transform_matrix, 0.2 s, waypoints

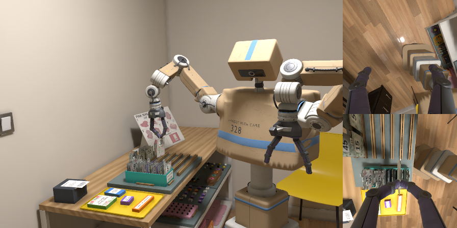R 222 -465 256, -10 4 -99, -47 88 8, 0, tips 0 -5 144, 0 6 145. L 287 291 295, 0 0 -100, 0 -100 0, 126, tips 0 75 146, 0 -74 147. Base. Camera 1202 824 659, -63 -76 -18, -77 64 -5
right matrix: -0.879 -0.468 -0.095 0.222 -0.473 0.880 0.038 -0.465 0.066 0.078 -0.995 0.256; gripper: 0.000; thumb: 0.000 -0.005 0.144; index: 0.000 0.006 0.145
left matrix: 1.000 0.001 -0.002 0.287 0.001 -1.000 -0.001 0.291 -0.002 0.001 -1.000 0.295; gripper: 0.126; thumb: 0.000 0.075 0.146; index: 0.000 -0.074 0.147
base: 0.000 0.000 0.000

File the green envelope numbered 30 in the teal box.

right matrix: -0.880 -0.470 -0.066 0.243 -0.474 0.878 0.069 -0.454 0.025 0.092 -0.995 0.241; thumb: 0.000 0.016 0.131; index: 0.000 -0.028 0.122
left matrix: 1.000 0.001 -0.003 0.287 0.001 -1.000 -0.002 0.291 -0.003 0.002 -1.000 0.295
